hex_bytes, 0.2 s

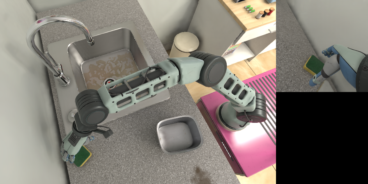R -203 612 33, -7 99 -8, -64 -11 -76, 81, tips 12 -11 103, 18 89 104, 4 89 106, -10 90 102, -23 87 86. Camera 709, 0 92 39, 100 0 0

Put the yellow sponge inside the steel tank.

7E684C8A8800800800000800800800800800800800800800800800800800800800
